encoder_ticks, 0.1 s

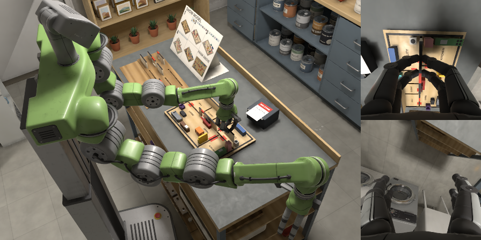R joints 26 52 36 20 127 138 61, 624 -466 298, 0 0 -100, 76 64 0, 126, tips 18 -74 147, 18 74 147, -18 74 147, -18 -74 147. L joints -11 7 67 22 39 -118 70, 573 102 126, 0 0 -100, -95 -33 0, 1, tips 18 7 146, 18 -9 146, -18 -9 146, -18 7 146. Torso joints 798. Base. Camera 244 -926 1353, 8 68 -73, 97 -21 -10
2349,2638,2459,2279,3498,3624,2738,126,18,-74,147,18,74,147,-18,74,147,-18,-74,147,1923,2124,2809,2301,2496,709,2840,1,18,7,146,18,-9,146,-18,-9,146,-18,7,146,798,0,0,2048

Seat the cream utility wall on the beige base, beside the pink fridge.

2349,2638,2458,2279,3498,3623,2739,126,18,-74,147,18,74,147,-18,74,147,-18,-74,147,1922,2125,2779,2308,2475,743,2822,0,18,-4,140,18,8,137,-18,8,137,-18,-11,136,798,0,0,2048
